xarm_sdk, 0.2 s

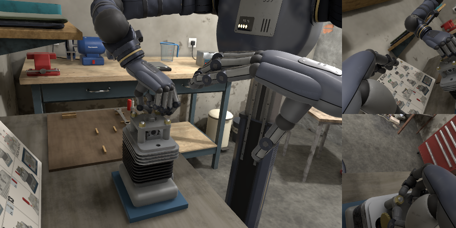R 470 -53 1053, -1 0 -100, -42 91 1, 10, tips 17 29 106, 18 64 108, 6 43 74, -10 40 66, -21 39 59. L 594 196 1165, 3 -65 -76, -4 76 -65, 96, tips 15 12 123, 21 -106 124, 4 -107 125, -13 -107 121, -28 -103 103. Base. Camera 895 335 1286, -72 -58 -36, -65 76 7
right.set_servo_cartesian([469.9, -53.0, 1053.0, 179.7, -0.3, -154.9])
right.set_gripper_position(85)
right.move_thumb(17.3, 29.1, 106.2)
right.move_index(17.5, 64.1, 108.0)
right.move_middle(6.4, 43.4, 74.1)
right.move_ring(-10.2, 40.1, 65.7)
right.move_little(-21.0, 39.1, 59.4)
left.set_servo_cartesian([594.3, 196.1, 1165.2, -139.8, 0.0, -177.3])
left.set_gripper_position(850)
left.move_thumb(15.3, 12.4, 122.9)
left.move_index(21.3, -105.8, 124.2)
left.move_middle(4.4, -106.6, 125.0)
left.move_ring(-12.6, -106.9, 121.5)
left.move_little(-27.9, -103.0, 103.0)
base.move(0.0, 0.0, 0.0)

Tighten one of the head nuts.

right.set_servo_cartesian([469.8, -53.1, 1053.1, 180.0, -0.2, -153.6])
right.set_gripper_position(24)
right.move_thumb(17.3, 33.7, 106.1)
right.move_index(18.6, 58.9, 108.0)
right.move_middle(6.4, 43.5, 73.8)
right.move_ring(-10.3, 40.0, 65.8)
right.move_little(-21.2, 39.0, 58.8)
left.set_servo_cartesian([593.8, 195.7, 1165.8, -139.8, 0.1, -177.3])
left.move_thumb(15.8, 11.6, 123.5)
left.move_index(21.3, -106.0, 124.3)
left.move_middle(3.9, -106.0, 125.4)
left.move_little(-28.1, -104.7, 102.5)
